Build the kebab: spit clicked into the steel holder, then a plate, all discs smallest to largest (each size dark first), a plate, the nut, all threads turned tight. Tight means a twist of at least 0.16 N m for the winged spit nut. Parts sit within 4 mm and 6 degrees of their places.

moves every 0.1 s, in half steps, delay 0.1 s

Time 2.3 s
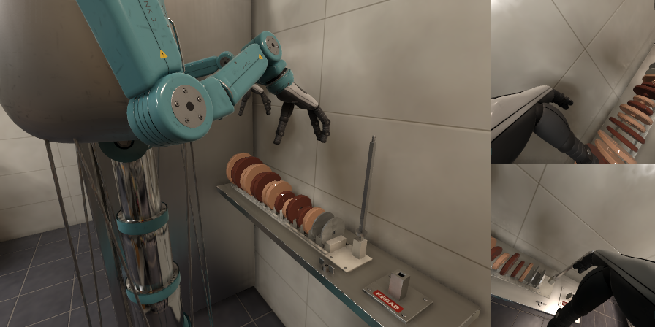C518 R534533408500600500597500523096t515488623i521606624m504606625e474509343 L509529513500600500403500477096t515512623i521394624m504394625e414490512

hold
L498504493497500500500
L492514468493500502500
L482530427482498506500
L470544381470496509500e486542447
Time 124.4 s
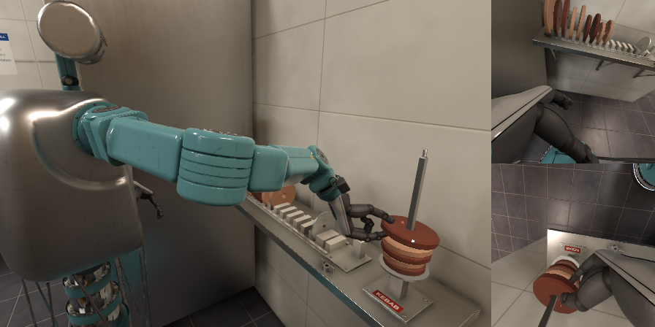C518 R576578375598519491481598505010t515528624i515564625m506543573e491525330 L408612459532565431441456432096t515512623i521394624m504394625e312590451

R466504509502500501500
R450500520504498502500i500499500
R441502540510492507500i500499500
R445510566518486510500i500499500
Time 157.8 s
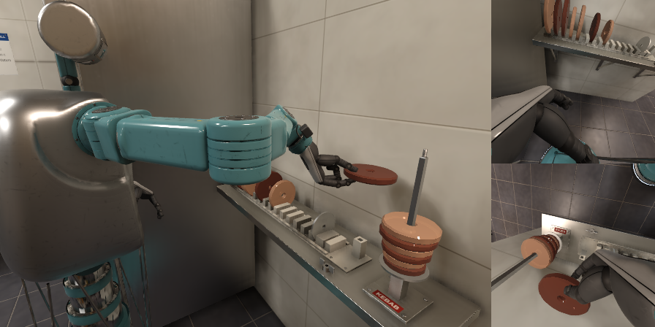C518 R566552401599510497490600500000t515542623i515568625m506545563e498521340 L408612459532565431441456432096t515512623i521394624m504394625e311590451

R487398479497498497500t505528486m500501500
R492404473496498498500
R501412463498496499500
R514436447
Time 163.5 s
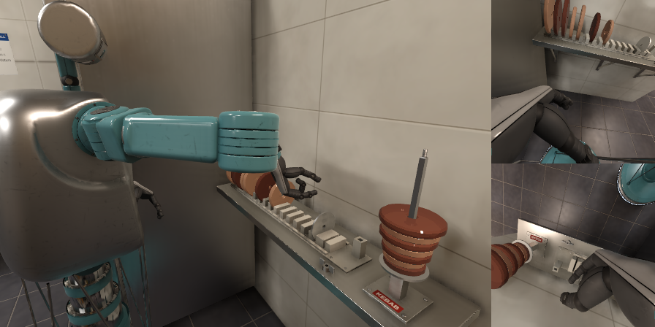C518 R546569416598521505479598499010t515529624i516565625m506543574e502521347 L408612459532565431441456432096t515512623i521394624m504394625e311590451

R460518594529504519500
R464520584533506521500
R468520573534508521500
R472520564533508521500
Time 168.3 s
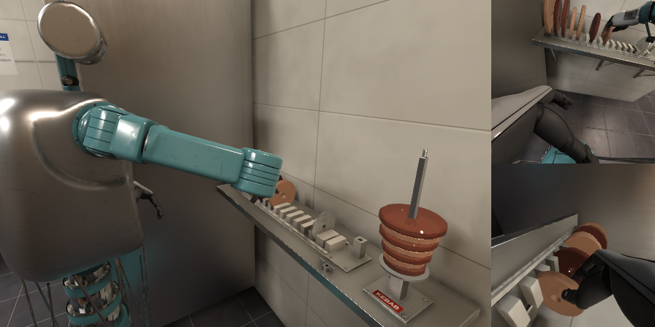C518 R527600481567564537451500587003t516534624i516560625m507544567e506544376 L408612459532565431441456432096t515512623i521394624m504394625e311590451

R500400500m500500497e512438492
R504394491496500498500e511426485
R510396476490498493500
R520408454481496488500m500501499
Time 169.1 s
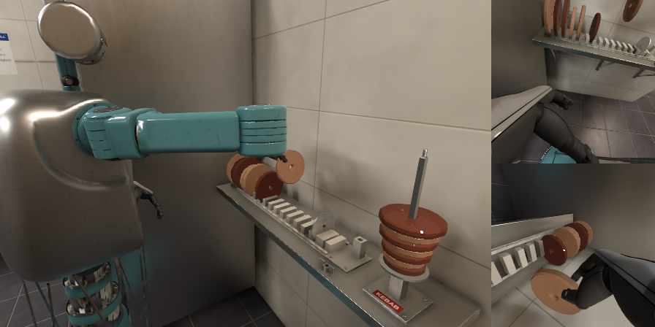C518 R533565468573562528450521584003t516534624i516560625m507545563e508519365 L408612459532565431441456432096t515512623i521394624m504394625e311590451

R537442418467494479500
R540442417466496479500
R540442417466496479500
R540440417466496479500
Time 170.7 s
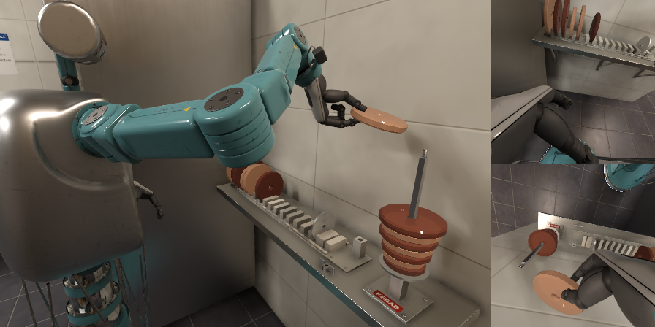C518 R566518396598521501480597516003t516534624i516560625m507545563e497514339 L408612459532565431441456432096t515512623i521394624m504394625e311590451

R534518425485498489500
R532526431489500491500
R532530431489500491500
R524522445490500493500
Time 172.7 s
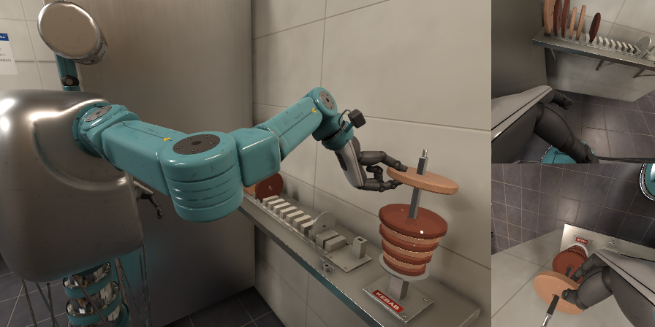C518 R578549373599516500484599499003t515534624i516560625m507545563e487527326 L408612459532565431441456432096t515512623i521394624m504394625e312590451

R498556499
R497536501e497510501
R499516502
hold
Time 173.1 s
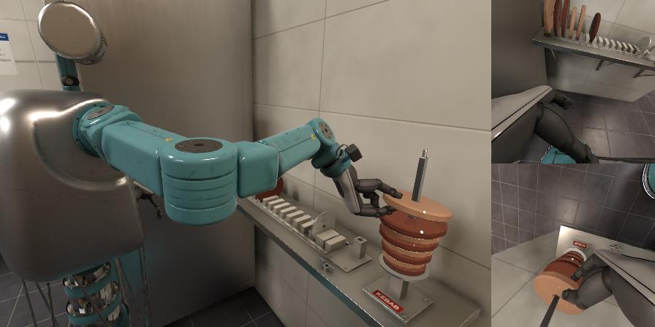C518 R578562373599516500484599498003t515534624i516560625m507545563e486528325 L408612459532565431441456432096t515512623i521394624m504394625e312590451

hold
hold
Rt502523491i504477491
R498498499500500500500t500508498i501492498
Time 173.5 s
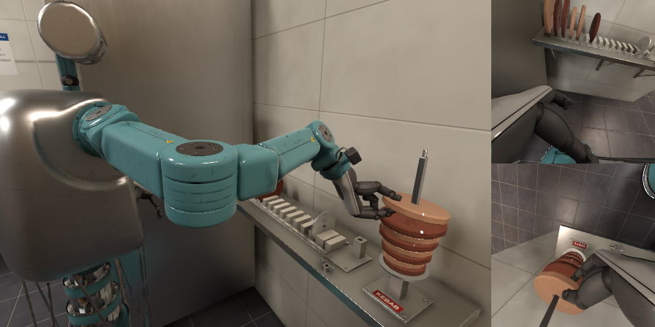C518 R578562373599516501484599499003t515534624i516560625m507545563e486528326 L408612459532565431441456432096t515512623i521394624m504394625e311590451

Rt500499500i499500500
Rt501498500i498501499
Rt501498500i499501500
Rt500498500i500501500
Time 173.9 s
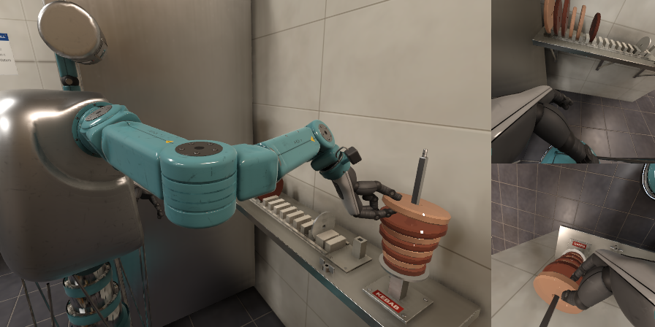C518 R578562373599517501483599499006t515532624i515563626m507545563e486528325 L408612459532565431441456432096t515512623i521394624m504394625e311590451

Rt500498500i500501500
hold
Ri500500499
hold
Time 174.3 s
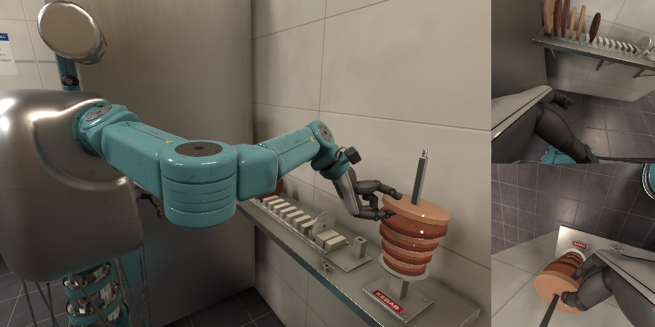C518 R578562373599516501484599499010t515530624i515566626m507545563e486528325 L408612459532565431441456432096t515512623i521394624m504394625e311590451

Ri500499499
Ri500498499
hold
R492506499
R483510499
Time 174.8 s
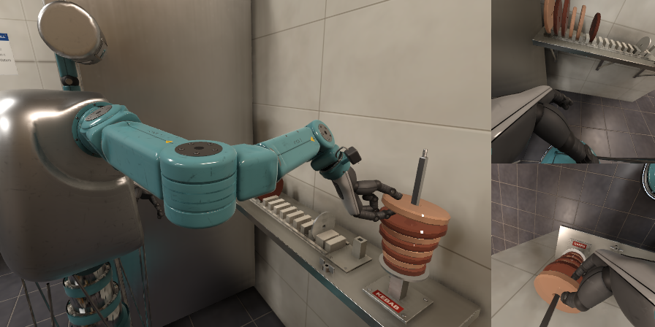C518 R577562373599516501484599499009t515530624i515565625m507545563e486528325 L408612459532565431441456432096t515512623i521394624m504394625e311590451

R479510498
R479508498
R479506498
R474506500
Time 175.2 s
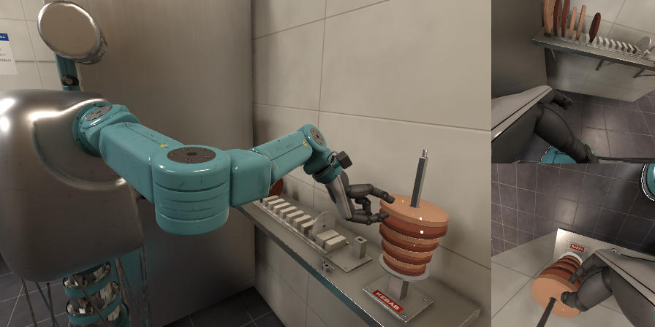C518 R573564372599516500484599499009t515530624i515564624m507545563e484530324 L408612459532565431441456432096t515512623i521394624m504394625e311590451

R459504509
R445502522t500499500i500499501m500500501
R443508552499498502500i500500501m500498504
R451516579499496502500m500499507
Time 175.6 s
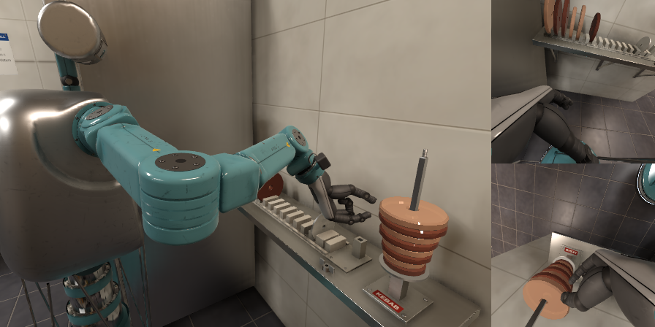C518 R564565375599516501484599499010t515529624i515564625m507545563e481531321 L408612459532565431441456432096t515512623i521394624m504394625e311590451

R455522594499496502500m500499505
R456522597499496502500i500501500
R454520596499496502500m499501504
R454522596499496502500
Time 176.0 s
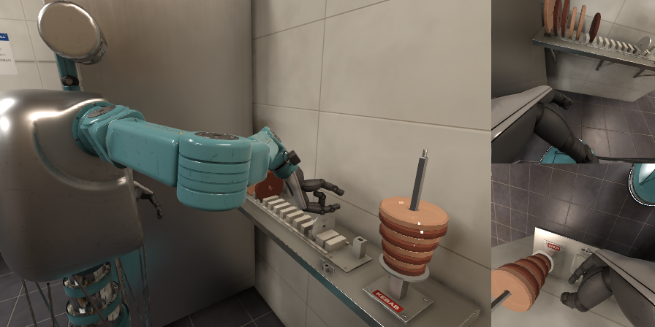C518 R554569395598517503483598497010t515529624i515565625m507543569e490526329 L408612459532565431441456432096t515512623i521394624m504394625e312590451

R454524596500498504500
R454522596502498505500m500500502
R454520596506498507500m500500502e542480599
R454520596511500509500e534478598
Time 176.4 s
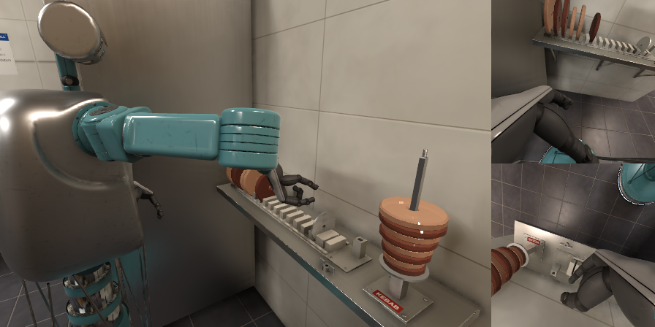C518 R544574416598520505480598498010t515529624i515566625m506544573e502520348 L408612459532565431441456432096t515512623i521394624m504394625e311590451

R453520595517502512500e526486587
R453520595520502513500m500500501e518494584
R453518593523504517500e513502571
R457516590529506519500e507506564
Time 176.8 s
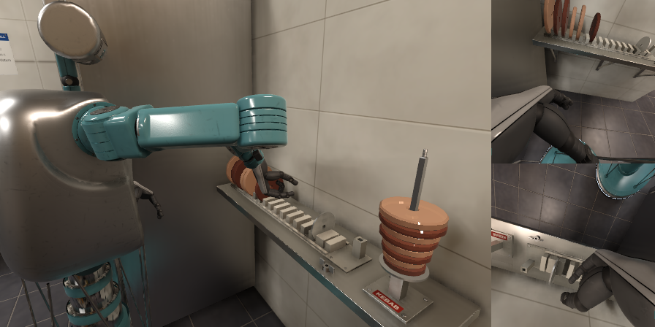C518 R534579436596527506473596510010t515529624i515566625m506544574e508517367 L408612459532565431441456432096t515512623i521394624m504394625e312590451

R460514583531506520500
R464514574531506520500
R468510565533508521500
R470510559533508521500
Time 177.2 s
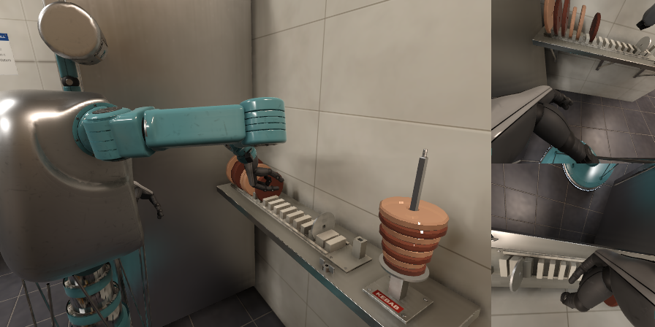C518 R525582453592539508461586532010t515529624i515566625m506544574e509519379 L408612459532565431441456432096t515512623i521394624m504394625e312590451

R472508555531508518500
R474508550531508518500
R476508546533508521500
R478508547533508521500
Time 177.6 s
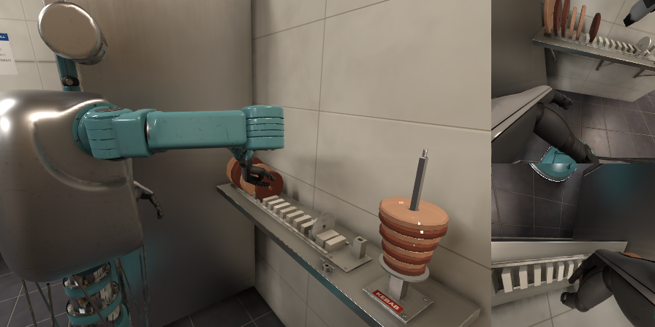C518 R519584465586549512453570554010t515529624i515566625m506544574e509523383 L408612459532565431441456432096t515512623i521394624m504394625e312590451

R478508545531508518500
R477508544531506518500
R477508544533506519500
R477508544533508521500e498522506
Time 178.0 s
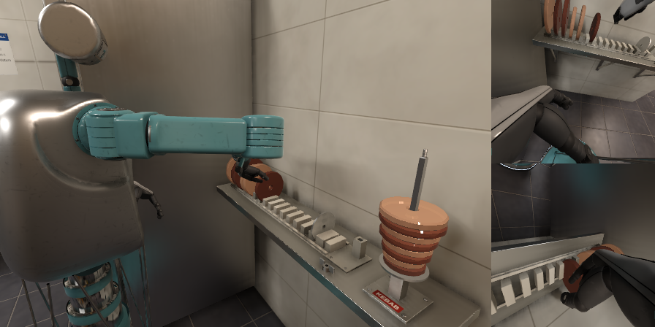C518 R514586475580557520448548570010t515529624i515566625m506544574e509527384 L408612459532565431441456432096t515512623i521394624m504394625e312590451

R479508543531508520500
R478508545531508518500
R477510544531508518500
R479510543531508518500
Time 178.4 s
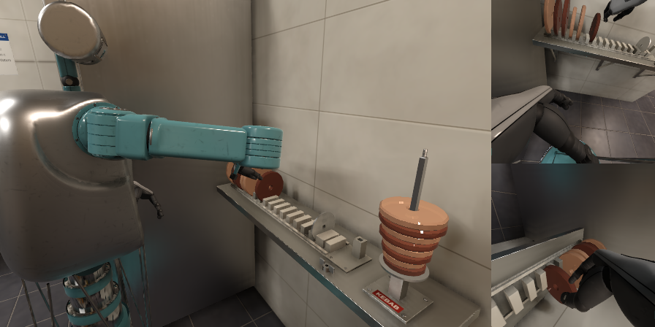C518 R509589485573563529448523582010t515529624i515566625m506544574e508533385 L408612459532565431441456432096t515512623i521394624m504394625e312590451

R488514543528508516500
R496518540524506515500
R500514524514504508500
hold
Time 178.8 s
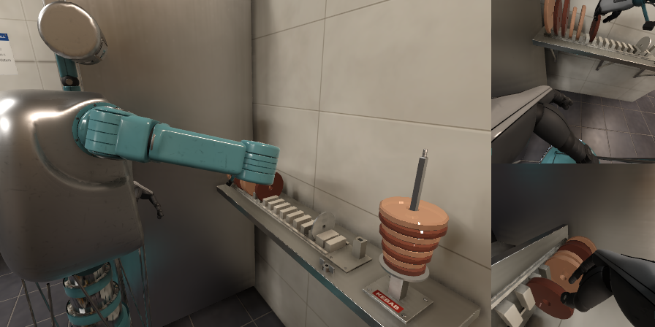C518 R507592493567565537451501587010t515529624i515566625m506544574e506542387 L408612459532565431441456432096t515512623i521394624m504394625e312590451

hold
hold
R515510506
R527518514
R529522515
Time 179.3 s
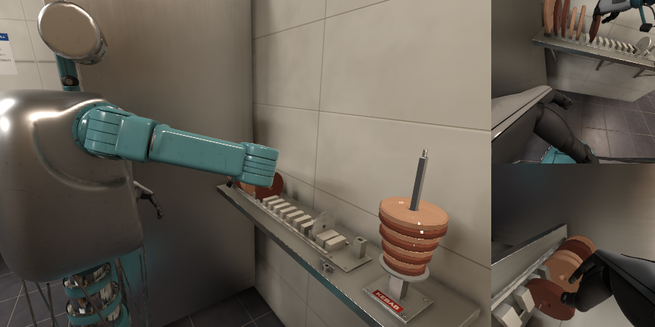C518 R508593494567564537451500587010t515529624i515566625m506544574e506544388 L408612459532565431441456432096t515512623i521394624m504394625e312590451

R525520513502500501500
R519516511
R516512509
R508508506
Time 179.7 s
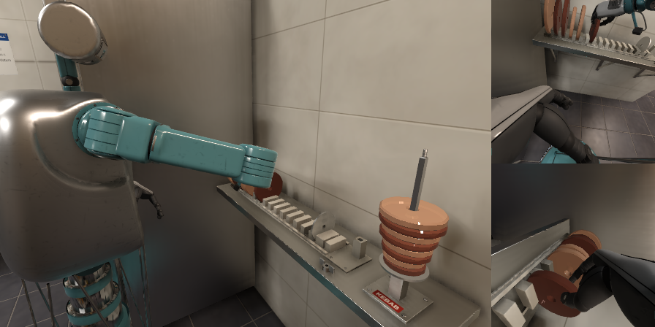C518 R513597497567564537451500587010t515529624i515566625m506544574e505545390 L408612459532565431441456432096t515512623i521394624m504394625e312590451

hold
R500500500
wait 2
Rt500504500i500495500
hold
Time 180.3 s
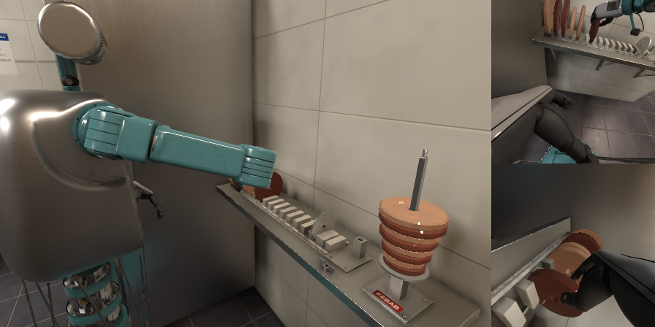C518 R514598498567564537451500587010t515529624i515566625m506544574e505546391 L408612459532565431441456432096t515512623i521394624m504394625e312590451

Ri500495500
Rt500499500i500494500
Rt501510497i502489496m500500499
Rt503522492i504478491m500500497
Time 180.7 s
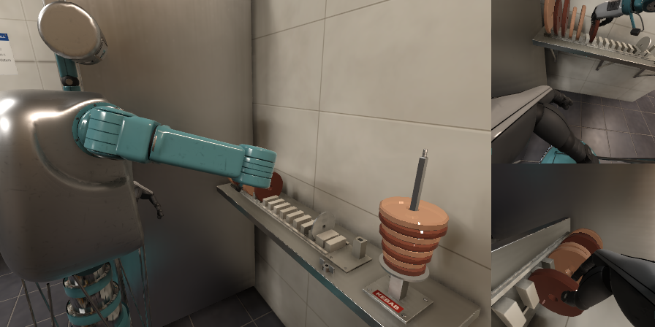C518 R514598498567564537451500587006t515531624i515561626m506544574e505546391 L408612459532565431441456432096t515512623i521394624m504394625e312590451

Rt504533486i506472485
R500500500i505473486m500500497
Ri505472486m500500497
Rm500500497
Rm500500497
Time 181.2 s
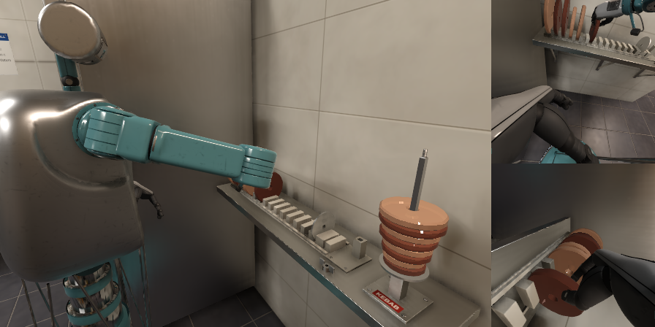C518 R514598498567564537451500587003t515533624i516559625m506544570e505546391 L408612459532565431441456432096t515512623i521394624m504394625e312590451

hold
R500486500m500500497
R502458501
R502424501
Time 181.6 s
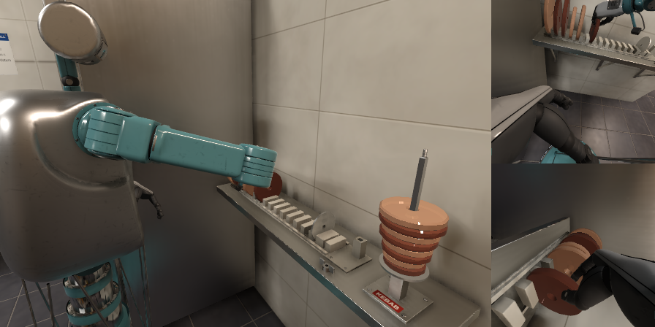C518 R514596498567565537452500587003t516533624i517559625m506544567e505545391 L408612459532565431441456432096t515512623i521394624m504394625e312590451

R501398498498500499500m500500497e516432494
R507394483493498495500e515422485
R517404461487498490500e513420471
R528420440480498487500m500501498
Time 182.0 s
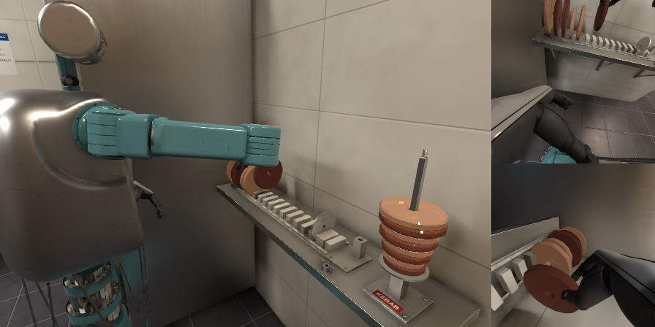C518 R516576495568564536451504587004t516533624i517559625m506544564e508533389 L408612459532565431441456432096t515512623i521394624m504394625e312590451

R536434426475496483500
R542444418471496481500
R544446414469496480500
R544446414469496480500
